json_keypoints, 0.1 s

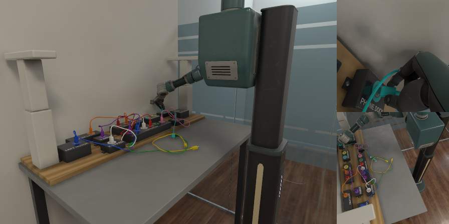R 711 -403 82, 0 -58 -81, 99 -14 10, 3, tips 11 34 125, 16 60 128, 6 45 64, -10 43 57, -21 41 52. Base. Camera -239 706 402, 61 -76 -23, -78 -62 -1
{"arm": {"points": [710.7, -333.4, 179.1, 699.0, -401.8, 80.5, 722.1, -405.0, 82.8], "thumb": [11.0, 33.8, 125.4], "index": [16.1, 59.9, 127.6], "middle": [6.4, 44.6, 63.7], "ring": [-9.9, 43.1, 57.0], "little": [-21.5, 41.5, 51.6]}, "base": [0.0, 0.0, 0.000]}

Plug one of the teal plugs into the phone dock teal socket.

{"arm": {"points": [709.5, -334.9, 176.3, 700.7, -403.8, 77.9, 720.4, -406.4, 80.0], "thumb": [15.9, 48.5, 121.4], "index": [18.1, 43.7, 122.6], "middle": [6.3, 45.4, 63.1], "ring": [-10.2, 42.8, 56.5], "little": [-21.0, 41.5, 51.7]}, "base": [0.1, -0.1, 0.000]}
